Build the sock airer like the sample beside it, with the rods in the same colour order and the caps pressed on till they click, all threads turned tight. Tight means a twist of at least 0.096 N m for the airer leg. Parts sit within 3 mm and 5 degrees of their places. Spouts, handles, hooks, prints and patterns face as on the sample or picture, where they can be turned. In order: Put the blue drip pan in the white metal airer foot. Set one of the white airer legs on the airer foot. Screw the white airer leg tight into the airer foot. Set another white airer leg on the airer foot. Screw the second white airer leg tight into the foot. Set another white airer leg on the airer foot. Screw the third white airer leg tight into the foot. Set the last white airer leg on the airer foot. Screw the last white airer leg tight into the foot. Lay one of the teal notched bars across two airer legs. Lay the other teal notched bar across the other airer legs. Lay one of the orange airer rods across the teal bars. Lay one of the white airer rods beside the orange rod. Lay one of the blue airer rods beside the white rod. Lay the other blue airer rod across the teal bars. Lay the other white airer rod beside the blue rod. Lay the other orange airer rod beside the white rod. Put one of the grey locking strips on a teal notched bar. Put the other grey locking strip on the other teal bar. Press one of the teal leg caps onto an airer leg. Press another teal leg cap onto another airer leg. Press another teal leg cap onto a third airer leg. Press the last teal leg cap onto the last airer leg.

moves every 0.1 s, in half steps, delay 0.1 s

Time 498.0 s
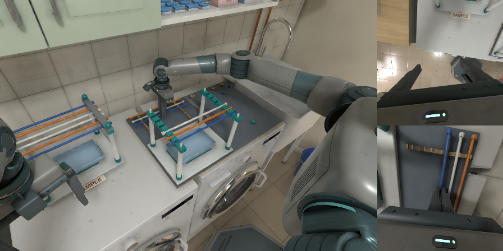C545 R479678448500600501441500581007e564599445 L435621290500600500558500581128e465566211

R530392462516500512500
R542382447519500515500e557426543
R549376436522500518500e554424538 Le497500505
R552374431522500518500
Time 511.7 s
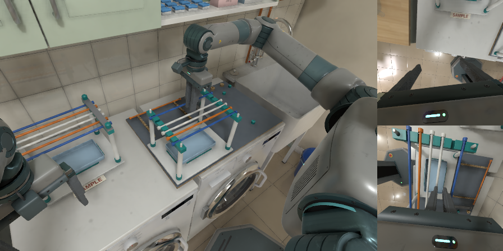C545 R508626406497600505441494580018e578568453 L435621289500600500558500581128e465566211

R442528618528500521504
R445560616524500518500
R450584611519500515504
R451596607509500506500
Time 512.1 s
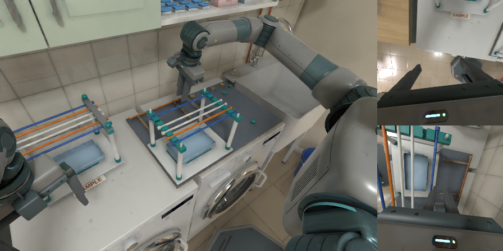C545 R499630424487598518442478579027e581572455 L435621290500600500558500581128e465566211

R451600607500500500504
R448594611493500496500
R445586614489500493500
R443578616487500493500
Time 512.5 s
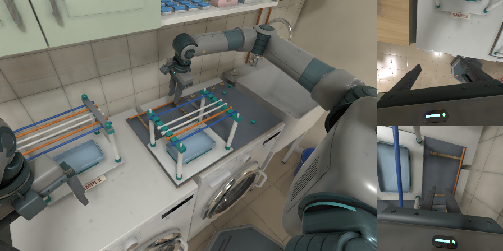C545 R490646440487598518442478579031e579581455 L435621290500600500558500581128e465566211

R441570615486500490500
R443568607485500492500
R446564592487500493500
R459556564
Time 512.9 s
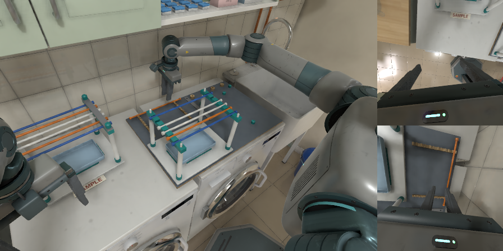C545 R480657458493599510441488580031e569588449 L435621290500600500558500581128e465566211

R472544536497500497500
R486528515
hold
hold
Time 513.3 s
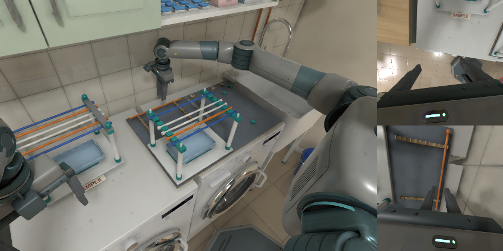C545 R476664465495600507441492580031e563591445 L435621290500600500558500581128e465566210

hold
R502500499
hold
hold
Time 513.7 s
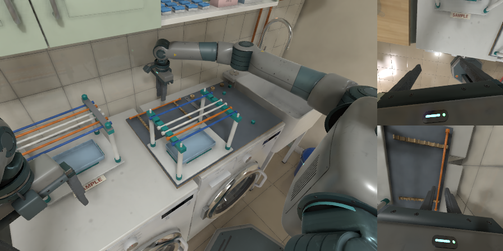C545 R475664465495600507441491580031e563591445 L435621290500600500558500581128e465566211

hold
hold
R502498499
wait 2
R500508498500500502497
R495520495
R488540491
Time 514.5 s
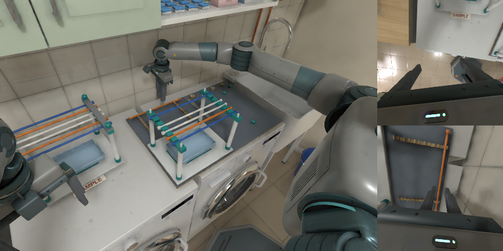C545 R475665464495600507441491580028e563592445 L435621290500600500558500581128e465566211

R483556487500500500489
R479566485
R479566486
R483556487
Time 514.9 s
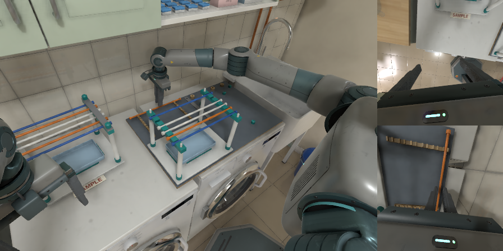C545 R471675462495600507441492580017e558597440 L435621290500600500558500581128e465566211

R487542493
hold
R499510498
hold
